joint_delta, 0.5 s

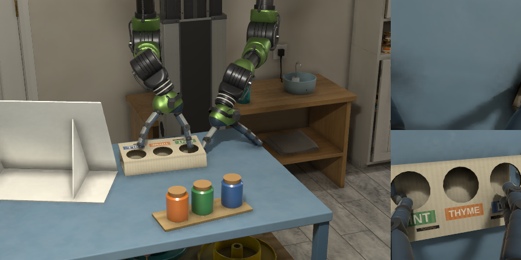R joints 14 -8 108 34 -87 74, 481 -273 61, 34 -18 -92, -9 -98 16, 126, tips 0 -75 145, 12 74 147, -12 74 147. L joints -37 3 84 20 -48 120, 488 -74 -1, 34 7 -94, 15 -99 -1, 126, tips 0 103 127, 12 -103 129, -12 -102 129. Torso joints 751. Base. Camera 2184 -733 807, -88 29 -37, 31 95 -1

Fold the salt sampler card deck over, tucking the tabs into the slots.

R510501492519495486500t500497499i500499500m500499500 L492512474463494526500t500492506i500500500m500502501 B500500500
